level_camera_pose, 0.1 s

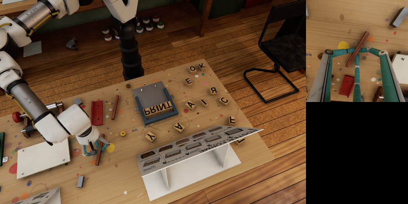R -267 825 288, 0 100 0, -100 0 5, 16, tips 0 -16 199, 11 8 199, -11 8 199. Base. Camera 839, -2 84 54, 100 3 0
R433706322500600500400500505016t500500500i500500500m500500500 B500500500

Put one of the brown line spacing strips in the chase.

R433701322500600500400500505000t500509497i493494497m507494497
